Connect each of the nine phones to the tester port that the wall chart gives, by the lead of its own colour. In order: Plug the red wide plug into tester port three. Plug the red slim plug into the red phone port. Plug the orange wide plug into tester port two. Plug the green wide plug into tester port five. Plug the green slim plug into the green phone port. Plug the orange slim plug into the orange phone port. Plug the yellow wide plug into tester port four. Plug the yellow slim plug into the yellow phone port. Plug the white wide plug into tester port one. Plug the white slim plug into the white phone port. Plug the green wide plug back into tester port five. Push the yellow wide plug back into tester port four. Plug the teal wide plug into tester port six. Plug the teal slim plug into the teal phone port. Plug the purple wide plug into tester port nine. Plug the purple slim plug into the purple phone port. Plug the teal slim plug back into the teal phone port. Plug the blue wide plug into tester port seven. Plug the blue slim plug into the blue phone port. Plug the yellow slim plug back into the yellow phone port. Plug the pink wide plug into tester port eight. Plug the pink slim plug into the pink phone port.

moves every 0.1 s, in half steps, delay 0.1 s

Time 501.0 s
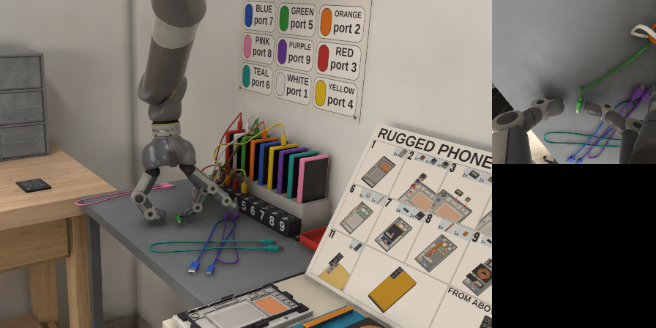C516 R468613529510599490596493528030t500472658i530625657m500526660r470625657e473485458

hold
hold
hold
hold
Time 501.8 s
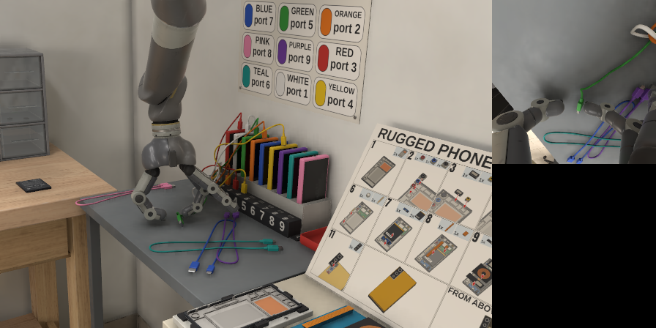C516 R468613529510599490596493528030t500472658i530625657m500526660r470625657e473485458

hold
hold
R500500500498504499500t500504500m500496500
R498500499496508499500i500499501m500497499r500499501
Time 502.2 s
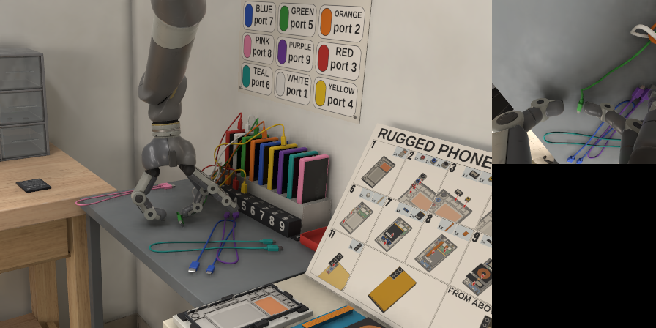C516 R468613529510599490596493528030t500472658i530625657m500526660r470625657e473485458

R496500499i500500501m500497500r500500499
R493500499i500499501m500497499r500499501
R491500498t500504498i500494505m500493497r500494505
R493502499t500499500i500500501m500498500r500501500
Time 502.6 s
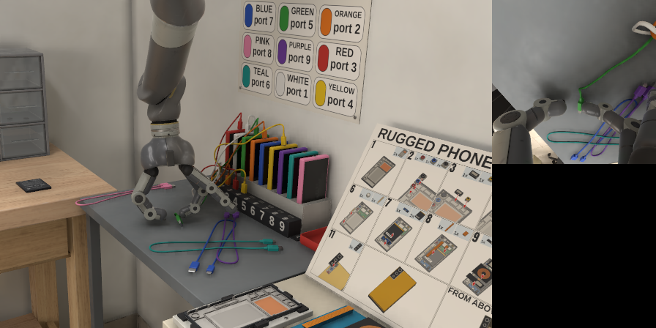C516 R467614529510599488597493525023t500476658i530624657m500522660r470624657e472485460

R496504499t500502499i500497503m500495499r500497503
R496506499t500499501i500503497m500503502r500503497
R497506497
R498506499m500504502r500502498
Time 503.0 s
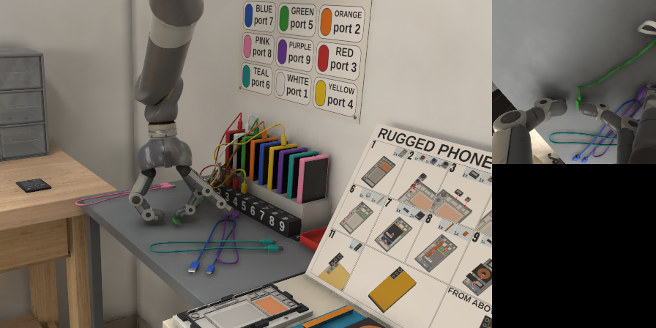C516 R466614529510599488597493525018t500477657i530622659m500518658r470623659e472485461

Rm500503501r500505496
hold
Rr500503497
Rm500502501
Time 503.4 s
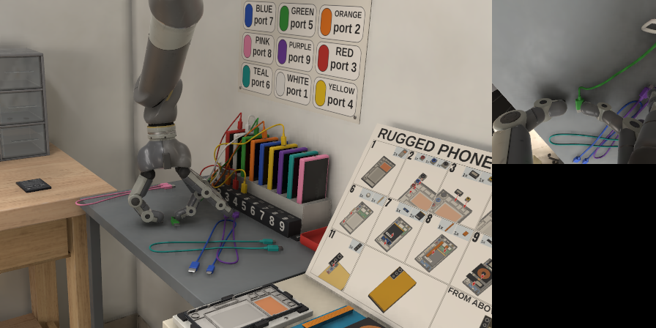C516 R466615529510599488597493525021t500476658i530624657m500521659r470624658e472485461

Rm500502502
hold
hold
R515504505t500505500m500496501
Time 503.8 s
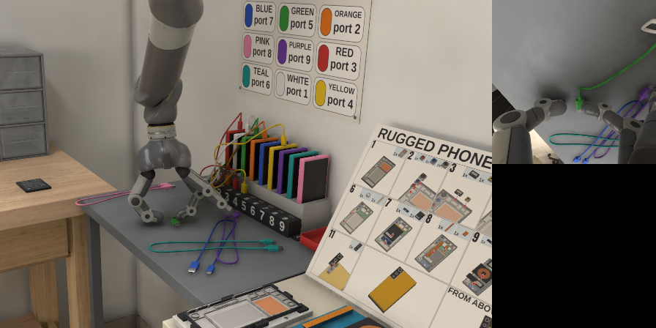C516 R466615529511599488597493525022t500476658i530624657m500522660r470624657e472485461

R528504511m500495500
R519504508m500495500
Rt500503500m500495500
Rt500503500m500495500
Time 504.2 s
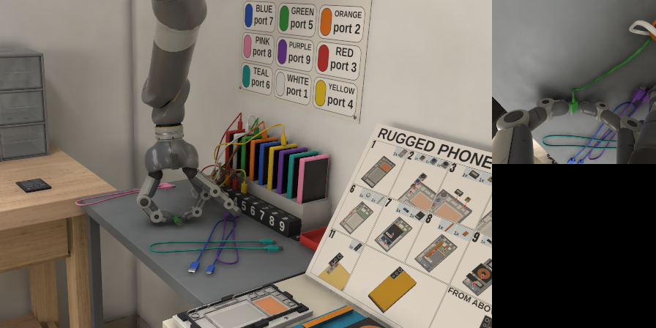C516 R469616530510599488597493525014t500480658i530624657m500518660r470625657e472486461

R500500500t500503500m500495500
Rt500504500m500499500
Rt500501499i500499501m500496498r500499501
Rr500497502
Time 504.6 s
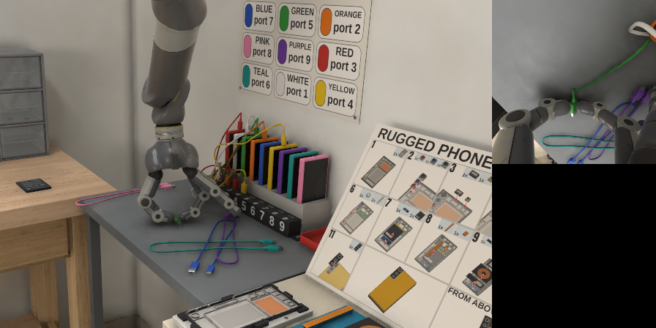C516 R469615530510599488597493525008t500483658i530624657m500514661r470625657e472486461

Rt500499500m500499499r500499501
Rt500498501i500501499m500501501r500501499
Rt500497501i500501499m500503501
R500500500t500496501m500505501
